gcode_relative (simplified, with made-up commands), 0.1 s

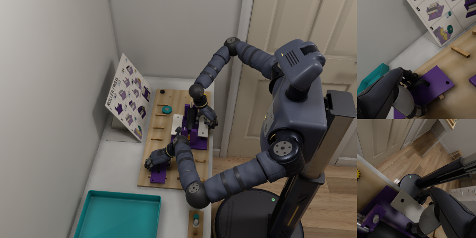R 397 -182 890, 26 15 -95, -96 -9 -28, 58, tips 15 11 124, 24 83 125, 6 83 125, -10 40 66, -21 39 59. L 572 71 836, 0 0 -100, -99 -11 0, 66, tips 15 -7 124, 21 -88 125, 4 -88 125, -13 -88 121, -28 -84 109. Base. Camera 293 947 2147, 14 -67 -73, -98 -20 0

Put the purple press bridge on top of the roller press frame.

T1 G91 G1 X-0.8 Y0.2 Z1.8 A-1.3 B2.1 C0.0 S58.0
T2 G91 G1 X0.0 Y0.0 Z0.0 A0.0 B0.0 C0.0 S51.0
